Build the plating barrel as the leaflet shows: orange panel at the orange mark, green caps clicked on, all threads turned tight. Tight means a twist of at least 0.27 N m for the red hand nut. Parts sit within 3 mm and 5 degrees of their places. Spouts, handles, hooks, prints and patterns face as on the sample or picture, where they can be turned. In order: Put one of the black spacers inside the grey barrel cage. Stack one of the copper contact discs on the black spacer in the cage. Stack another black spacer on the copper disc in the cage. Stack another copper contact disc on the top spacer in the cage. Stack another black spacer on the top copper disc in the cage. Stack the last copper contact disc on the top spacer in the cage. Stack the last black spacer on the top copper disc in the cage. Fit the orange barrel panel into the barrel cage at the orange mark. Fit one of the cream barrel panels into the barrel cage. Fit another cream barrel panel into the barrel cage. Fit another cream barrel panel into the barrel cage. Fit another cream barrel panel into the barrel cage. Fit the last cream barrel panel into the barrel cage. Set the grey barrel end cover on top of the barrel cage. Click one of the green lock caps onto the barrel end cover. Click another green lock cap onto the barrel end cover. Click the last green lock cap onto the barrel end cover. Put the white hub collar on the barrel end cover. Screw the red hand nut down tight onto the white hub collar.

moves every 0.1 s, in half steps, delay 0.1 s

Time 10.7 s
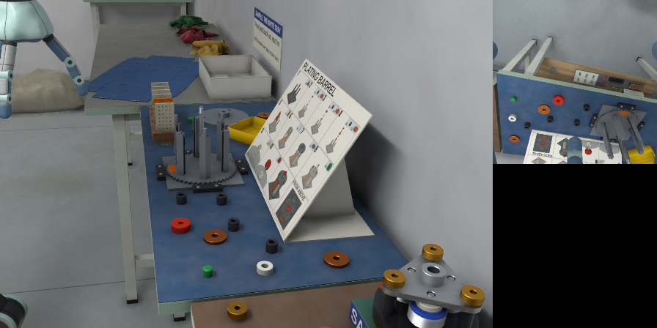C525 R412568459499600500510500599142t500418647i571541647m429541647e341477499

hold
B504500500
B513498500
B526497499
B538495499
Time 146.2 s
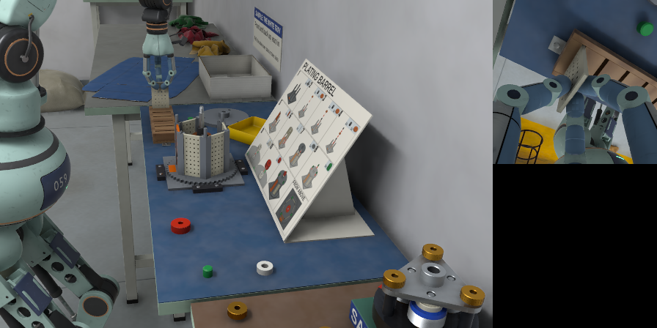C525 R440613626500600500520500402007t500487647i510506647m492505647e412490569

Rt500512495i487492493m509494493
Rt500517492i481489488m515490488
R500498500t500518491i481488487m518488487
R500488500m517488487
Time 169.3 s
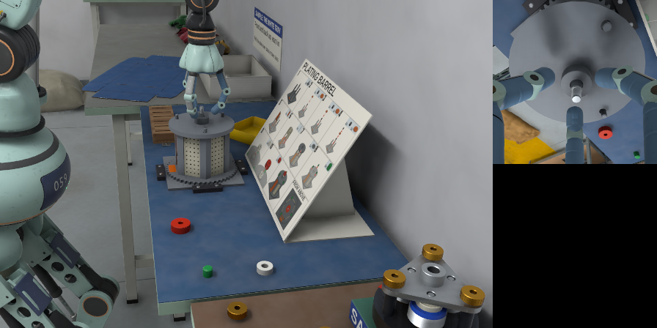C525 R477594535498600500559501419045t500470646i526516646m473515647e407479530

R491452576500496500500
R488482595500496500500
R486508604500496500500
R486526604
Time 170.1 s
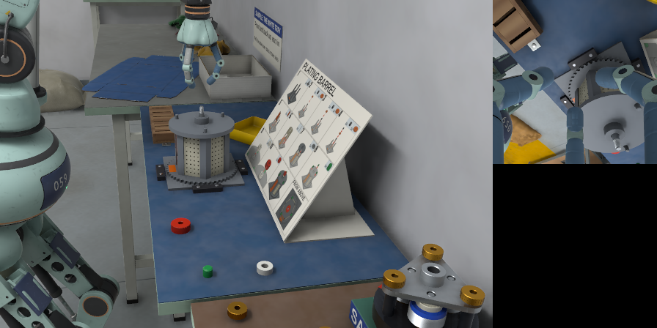C525 R472593570499600500563501422045t500469647i526516646m474515647e409480539

R490572579502496499500
R493580569502496499500
R493588559
R493590542502496499500
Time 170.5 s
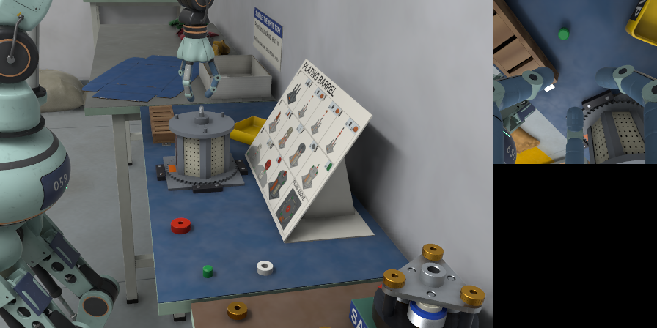C525 R470609588499600499565500424045t500469647i526516646m474515647e419487550

R496584528
R498564514502498499500
R501540504
R500518500
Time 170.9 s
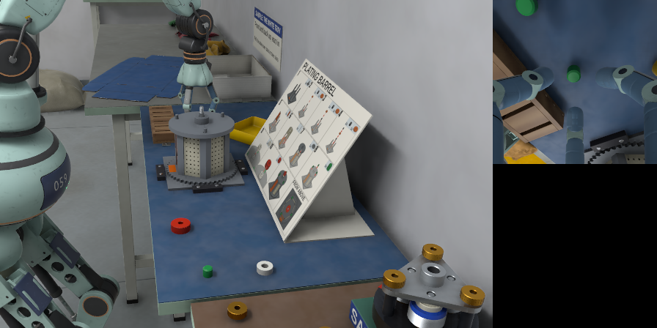C525 R469626595500600499567500426045t500469647i526516646m474515647e428496559

hold
hold
R498510497t500505500i497498500m505497500
R496520495
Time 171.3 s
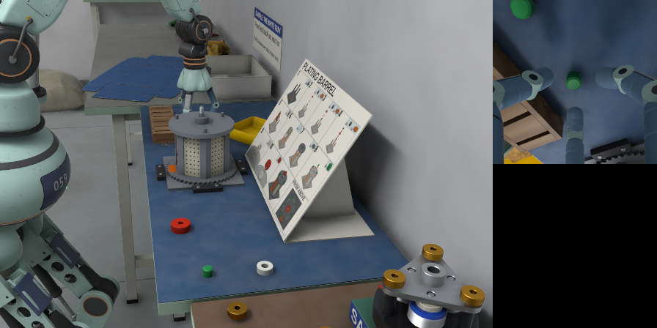C525 R469628595500600500567500426045t500469647i526516646m474515647e429497560

R496524495t500505500i497498500
R498524497t500504500i497498500m503498500
R499516498t500502500m503498499
Rt500509497i490494496m512493495
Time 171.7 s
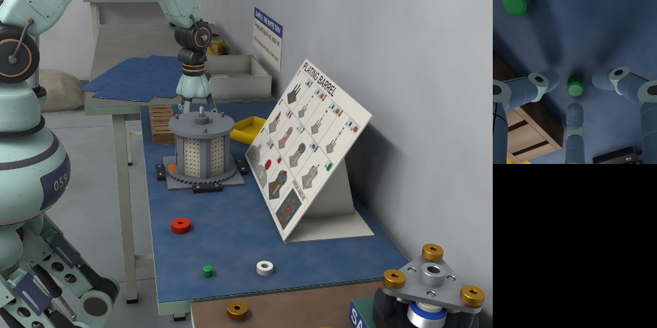C525 R468633594500600500567500426035t500475646i523514646m478513647e431499561

R500500500t500503499i497498499m505497498
Rt500499501i500500501m498501501
Rt500501502i500500503m499500503
Ri499499502
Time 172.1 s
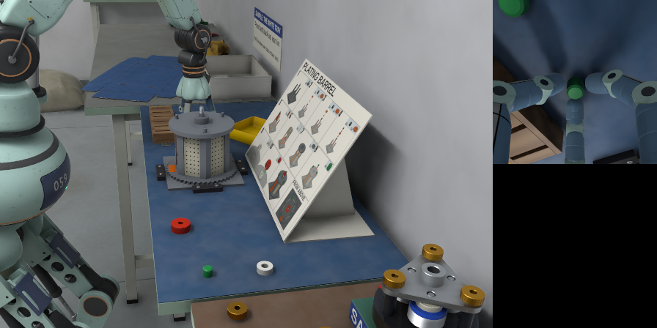C525 R468634594500600500567500426023t500480645i518511645m485509645e431499561

Rt500505500i497498500m503498500
Rt500505500i495497500m505497500
Rt500505500i495497500m505497500
Rt500505500
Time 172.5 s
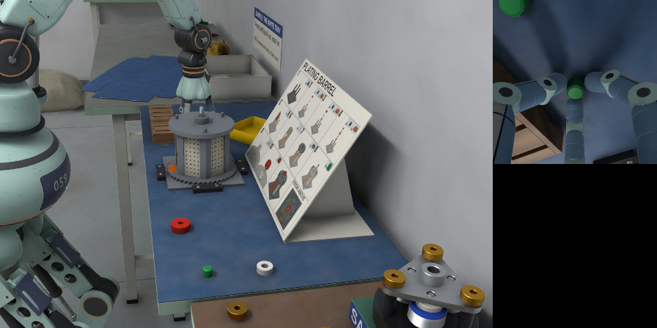C525 R468634594500600500567500426017t500484647i515509647m486508647e431499561

Ri495497500m501500500
Rt500503498i495497497m505497497
Rt500507496i490494494m510494494
Rt500508495i490494493m512493493
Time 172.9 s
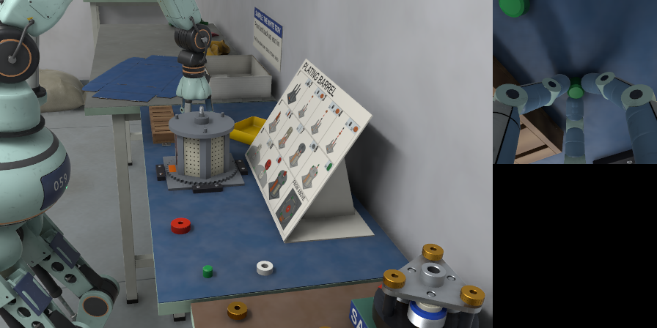C525 R468634594500600500567500426014t500486647i513508648m487507647e431499561

R500498500t500508496i491495495m511494494
R500488500
R502472499500498500500
R503446493500494500500i491494495
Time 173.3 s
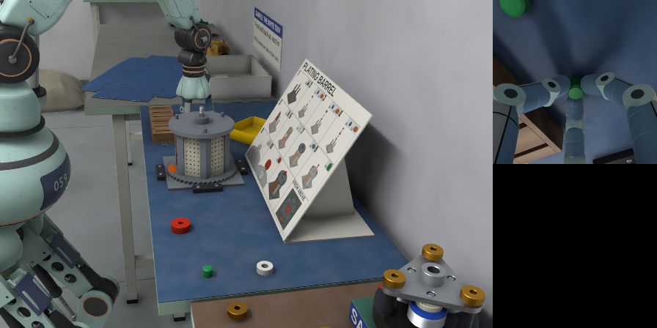C525 R468633594500600500567500426012t500486646i513508646m488507646e431499561

R505424486500490500500
R512412472500486500500
R517410458500484500500t500508496i490494494m511494494
R520414446498482501500t500509495i488493493m513493493
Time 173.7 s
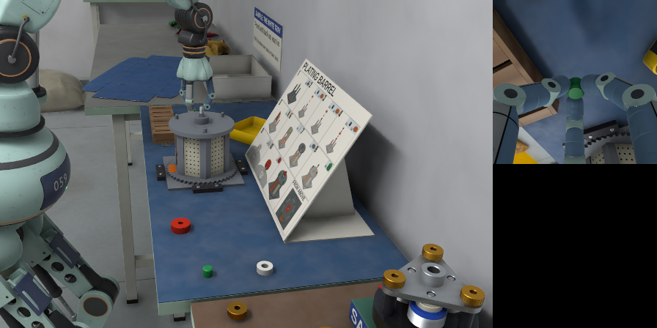C525 R469618591500600500572500431012t500486646i513507646m488507646e423491554

R526422437498482501500t500510495i487492493m514492492
R530432429500484500500
R533438422500484500500
R533446417498482501500
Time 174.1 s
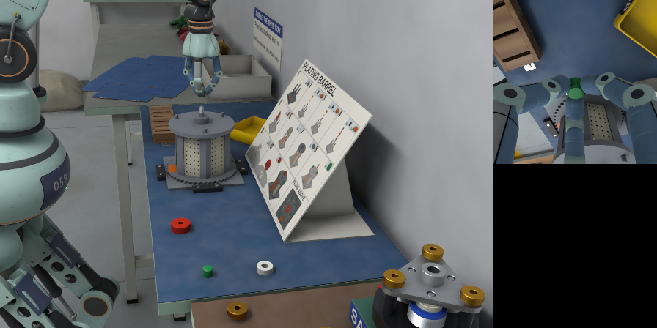C525 R475600577500600501581500441012t500487646i513507646m488506646e415484543

R535456413498482501500
R538470406497484500500
R538484409497484500500
R533508419497484500500
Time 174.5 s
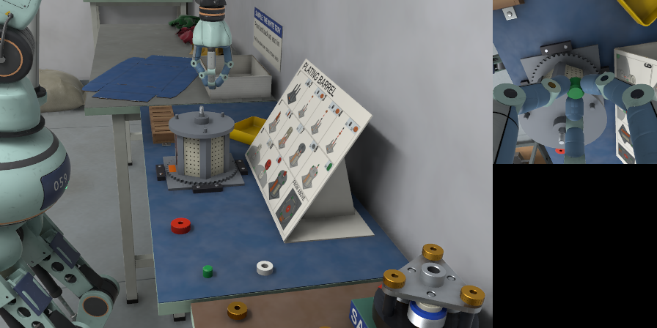C525 R484590555500600501588500453012t500487646i513507646m488506646e413482535

R526532434499486498500
R516538461500492500500
R505532486
R500518500
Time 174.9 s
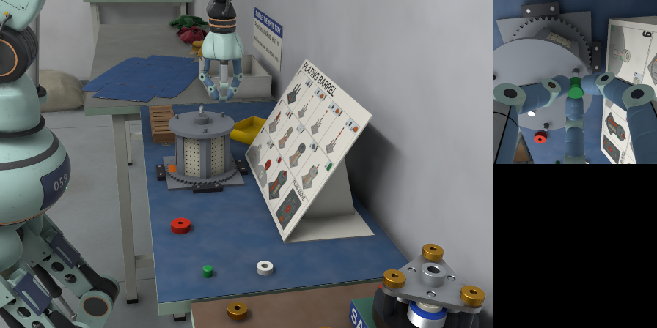C525 R489595544500600501592501461011t500487646i513508646m489506646e417484533

R500506500499500498500
R500500500
hold
Rt500513493i483489489m517491490
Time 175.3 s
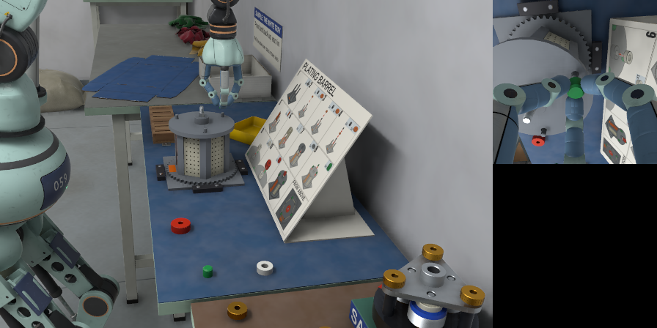C525 R489597544500600500592500461011t500487646i513508646m489506646e418484533

R500504500t500523486i472483477m528484478
R500508500t500530479i464478466m535480467
R499512498t500530479i464478466m535480467
R500512500t500530479
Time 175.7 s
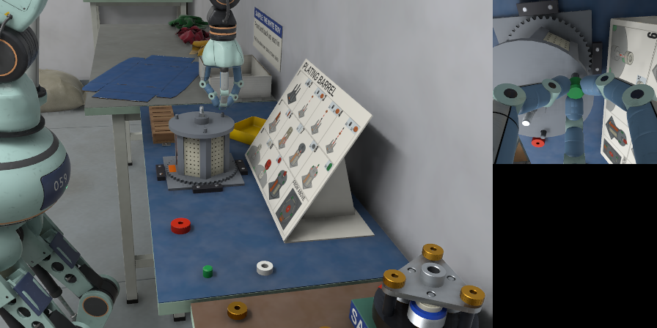C525 R488599544500600500592500461009t500487645i512508646m490505645e419485533

R500512500
R500512500
R500510500
R500510500
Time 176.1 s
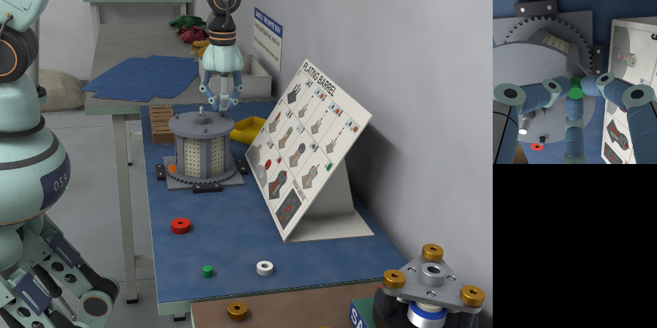C525 R488601544500600500592500461009t500487645i512508646m490505645e420485533

R500512500
R500512500
R500512500
R500514500
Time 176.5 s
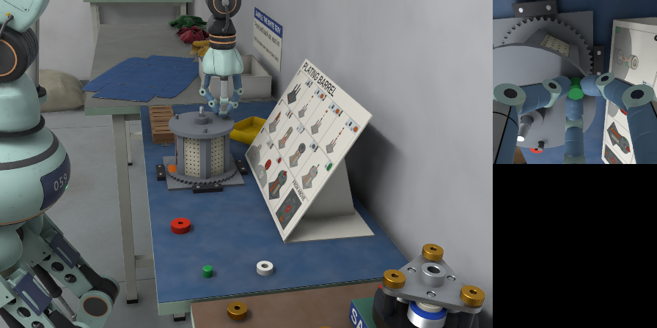C525 R488603544500600500592500461009t500488645i512508646m490505645e421486533

R500516500
R500520500i466477467m535483469
R500524500i465478468m535482468
R500528500
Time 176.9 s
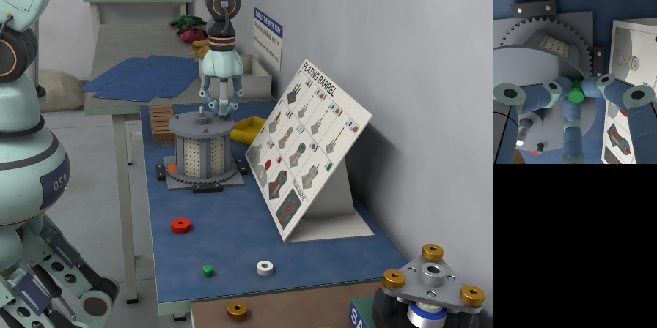C525 R488604544501600501592499461008t500489644i510509644m489503644e422486534

R500532500
R500536500
R503502500
hold
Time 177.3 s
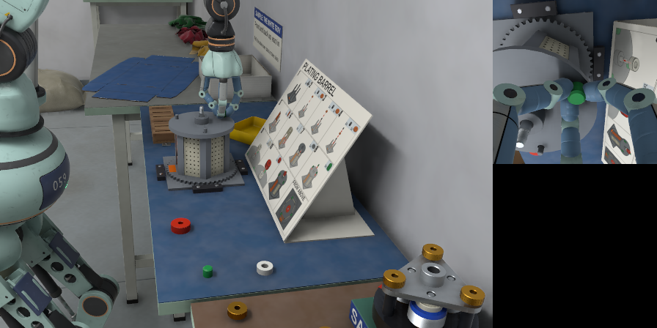C525 R488604544501600500592499461008t500490643i507512643m488500644e422486534

Ri472474471m538487468
Ri477473474m540492468
Rt500523484i485468477m532498476
Ri487467478m532499477
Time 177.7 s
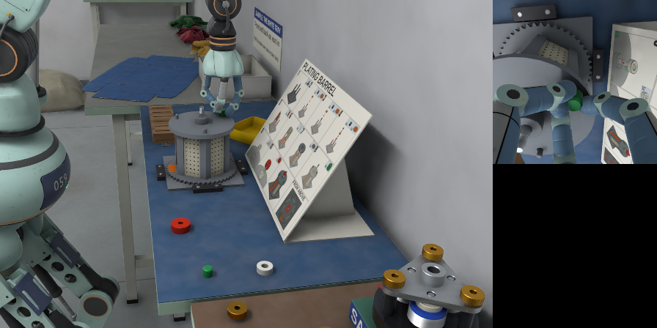C525 R489604545500600501592500461010t500493642i494516640m492488639e422486534

R499502491t500517489i487476484m524499485
Rt500505497i496494497m507500497
R499500491t500499500i501501500m499501500
Rt500497500i503502500m497502500
